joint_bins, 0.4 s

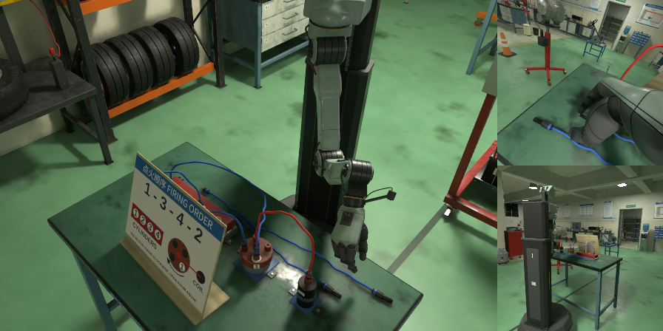R joints -31 25 107 -12 -90 44, 641 320 904, 9 33 -94, 98 -19 2, 20, tips 20 29 149, 20 84 150, 8 52 90, -13 48 80. Torso joints 553. Base. Camera 1470 389 1920, -68 -35 -64, -45 90 -1

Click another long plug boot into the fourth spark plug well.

120 126 103 129 156 153 45 128 128 128 128 128 128 128 128 128 128 128 128 128 128 128 128
